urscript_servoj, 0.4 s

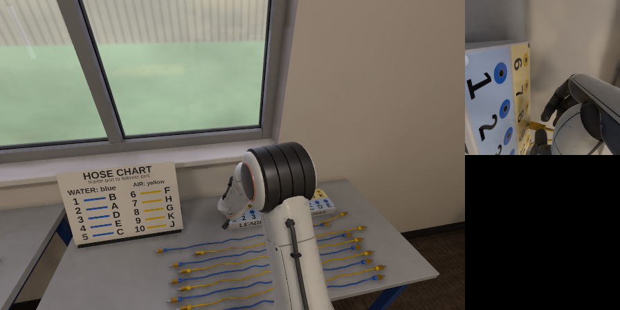R joints -6 31 116 -136 48 72, 712 -107 68, 22 -79 -58, 97 24 4, 5, tips 24 47 155, 25 86 157, 9 61 101, -14 59 89, -31 56 80. Torso joints 469. Base. Camera 29 141 774, 82 -15 -56, -18 -98 0
servoj([-0.1047, 0.5485, 2.0289, -2.3666, 0.8449, 1.2623])
rq_move(246)
set_thumb([0.024, 0.047, 0.155])
set_index([0.025, 0.086, 0.157])
set_middle([0.009, 0.061, 0.101])
set_ring([-0.014, 0.059, 0.089])
set_little([-0.031, 0.056, 0.080])
set_torso([0.469])
set_base([0.000, 0.000, 0.0000])

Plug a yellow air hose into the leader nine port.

servoj([-0.1009, 0.5204, 2.0231, -2.3304, 0.8325, 1.2039])
set_middle([0.009, 0.062, 0.105])
set_ring([-0.014, 0.058, 0.093])
set_little([-0.030, 0.056, 0.084])
set_base([0.000, 0.000, -0.0003])
